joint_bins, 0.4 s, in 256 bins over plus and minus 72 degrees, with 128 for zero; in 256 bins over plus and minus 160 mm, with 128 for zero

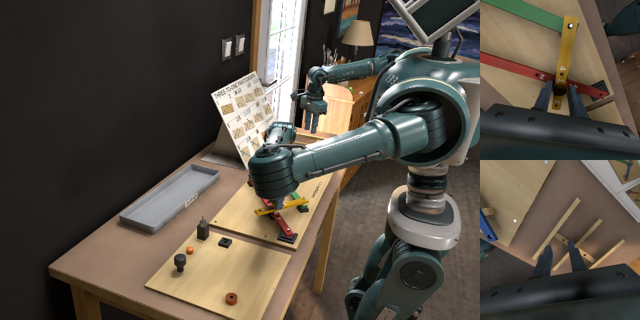R joints 76 80 -88 109 -97 80 -20, 389 -400 99, 0 0 -100, 76 -65 0, 30. L joints 71 39 -92 118 70 -85 125, 359 120 58, 0 0 -100, -71 70 0, 31. Torso joints 494. Base. Camera 102 1058 642, 33 -84 -43, -92 -39 4

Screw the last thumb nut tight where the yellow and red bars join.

128 128 128 128 128 128 128 70 132 128 123 128 130 131 86 43 128 128 128 128
